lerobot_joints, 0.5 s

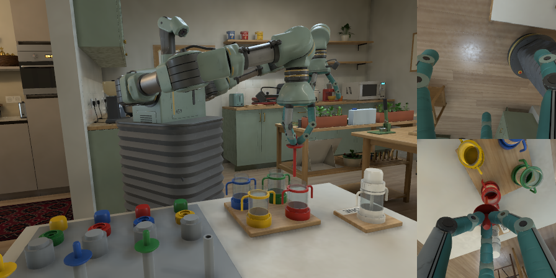R joints 95 20 -82 67 -133 126 97, 604 -128 240, 0 0 -100, 7 100 0, 6, tips 0 -12 146, 10 6 146, -9 5 146. L joints 117 48 -100 81 -119 128 -102, 526 340 336, 0 0 -100, 0 -100 0, 142, tips 0 82 147, 71 -41 147, -71 -41 147. Torso joints 323. Base. Camera 858 -842 373, -60 78 -17, 80 60 -4
{"right_j1.pos": 95.4, "right_j2.pos": 19.5, "right_j3.pos": -81.9, "right_j4.pos": 66.5, "right_j5.pos": -133.5, "right_j6.pos": 125.8, "right_j7.pos": 97.2, "right_grip.pos": 4, "right_thumb_x.pos": 0.0, "right_thumb_y.pos": -11.7, "right_thumb_z.pos": 146.2, "right_index_x.pos": 10.3, "right_index_y.pos": 5.8, "right_index_z.pos": 146.4, "right_middle_x.pos": -8.5, "right_middle_y.pos": 5.1, "right_middle_z.pos": 146.3, "left_j1.pos": 117.4, "left_j2.pos": 47.5, "left_j3.pos": -100.3, "left_j4.pos": 81.4, "left_j5.pos": -119.4, "left_j6.pos": 128.5, "left_j7.pos": -102.0, "left_grip.pos": 100, "left_thumb_x.pos": 0.0, "left_thumb_y.pos": 82.0, "left_thumb_z.pos": 146.6, "left_index_x.pos": 71.1, "left_index_y.pos": -41.0, "left_index_z.pos": 146.5, "left_middle_x.pos": -71.1, "left_middle_y.pos": -41.0, "left_middle_z.pos": 146.5, "t1.pos": 323.2, "forward.pos": 0.0, "left.pos": 0.0, "turn_left.pos": 0.0}

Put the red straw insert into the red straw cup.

{"right_j1.pos": 94.8, "right_j2.pos": 16.8, "right_j3.pos": -82.0, "right_j4.pos": 64.3, "right_j5.pos": -133.6, "right_j6.pos": 124.9, "right_j7.pos": 97.4, "right_grip.pos": 0, "right_thumb_x.pos": 0.0, "right_thumb_y.pos": 0.1, "right_thumb_z.pos": 139.9, "right_index_x.pos": -5.1, "right_index_y.pos": -4.0, "right_index_z.pos": 137.0, "right_middle_x.pos": 6.8, "right_middle_y.pos": -3.4, "right_middle_z.pos": 136.1, "left_j1.pos": 117.4, "left_j2.pos": 47.5, "left_j3.pos": -100.3, "left_j4.pos": 81.5, "left_j5.pos": -119.3, "left_j6.pos": 128.5, "left_j7.pos": -101.9, "left_grip.pos": 100, "left_thumb_x.pos": 0.0, "left_thumb_y.pos": 82.0, "left_thumb_z.pos": 146.6, "left_index_x.pos": 71.1, "left_index_y.pos": -41.0, "left_index_z.pos": 146.5, "left_middle_x.pos": -71.1, "left_middle_y.pos": -41.1, "left_middle_z.pos": 146.5, "t1.pos": 323.2, "forward.pos": 0.0, "left.pos": 0.0, "turn_left.pos": 0.0}
